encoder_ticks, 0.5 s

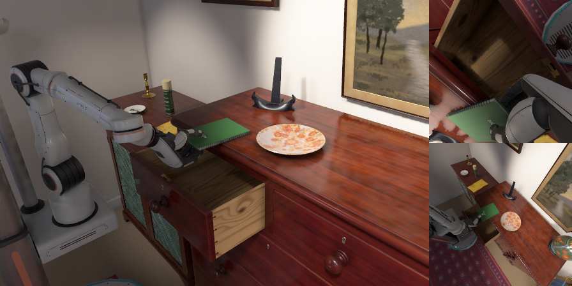R joints 69 -9 119 -100 -86 -75, 446 -322 1222, 98 21 -2, -2 1 -100, 26, tips 22 44 176, 30 90 178, 6 92 178, -18 92 173, -40 95 155. Torso joints 516. Camera -141 -1214 1753, 53 72 -46, 79 -61 -6
2837,1943,3400,906,1075,1190,26,22,44,176,30,90,178,6,92,178,-18,92,173,-40,95,155,516

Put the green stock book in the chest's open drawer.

2830,1946,3403,913,1086,1181,23,22,45,176,30,87,178,6,88,178,-18,88,173,-40,91,155,516
